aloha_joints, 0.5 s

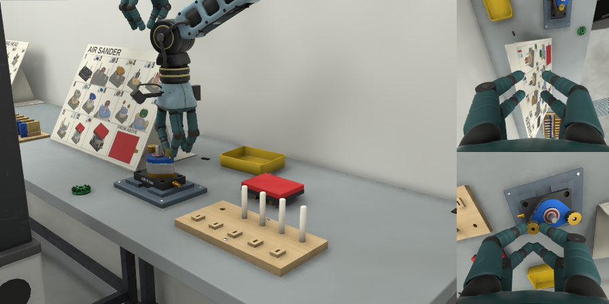R joints 81 15 -126 115 -117 61 -147, 274 -36 977, 0 -2 -100, 23 97 -2, 14, tips 18 -15 131, 19 16 131, -19 6 130, -19 -5 130. L joints 103 60 -101 129 -85 87 -118, 373 191 1213, 0 0 -100, -99 10 0, 26, tips 19 21 131, 19 -21 131, -19 -21 131, -19 21 131. Torso joints 930. Base. Camera -324 -785 1258, 67 68 -29, 71 -71 -1
[1.798, 1.051, -1.755, 2.245, -1.478, 1.511, -2.064, 0.24, 0.019, 0.021, 0.131, 0.019, -0.021, 0.131, -0.019, -0.021, 0.131, -0.019, 0.021, 0.131, 1.417, 0.259, -2.202, 2.001, -2.033, 1.064, -2.563, 0.13, 0.018, -0.015, 0.131, 0.019, 0.016, 0.131, -0.019, 0.006, 0.130, -0.019, -0.005, 0.130, 0.930, 0.000, 0.000, 0.000]

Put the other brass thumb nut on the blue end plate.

[1.799, 1.051, -1.755, 2.247, -1.478, 1.511, -2.062, 0.23, 0.019, 0.021, 0.131, 0.019, -0.022, 0.131, -0.019, -0.020, 0.131, -0.019, 0.020, 0.131, 1.412, 0.258, -2.206, 1.997, -2.039, 1.061, -2.562, 0.00, 0.018, -0.004, 0.126, 0.019, -0.001, 0.124, -0.019, -0.008, 0.123, -0.019, 0.008, 0.123, 0.930, 0.000, 0.000, 0.000]
